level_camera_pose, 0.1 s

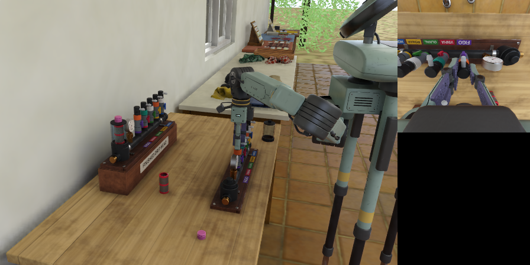R 155 500 1177, 1 100 1, -26 1 -96, 22. Base. Camera 1459, 1 36 93, 100 -2 0
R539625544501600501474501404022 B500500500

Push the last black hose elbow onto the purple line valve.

R539625544501600501474501404032
